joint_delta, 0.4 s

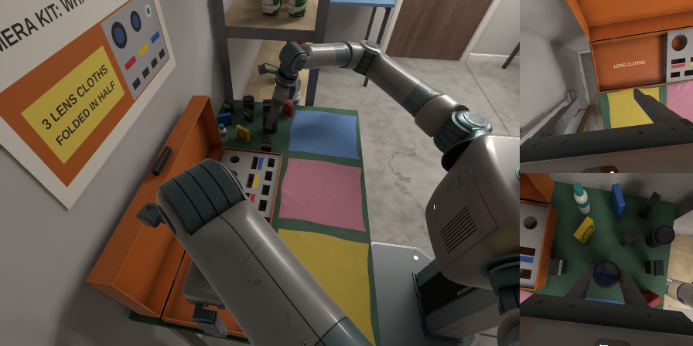R joints 97 59 -80 103 -94 93 -137, 644 -388 851, 28 0 -96, 0 -100 0, 56. L joints 130 38 -110 81 -60 101 -139, 622 282 1019, 0 0 -100, 0 -100 0, 128. Torso joints 464. Base. Camera 535 423 1503, 12 -64 -76, -99 -16 -2

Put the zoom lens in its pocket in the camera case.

R519494510488513522495496 L500501500501500500500500 B500500500
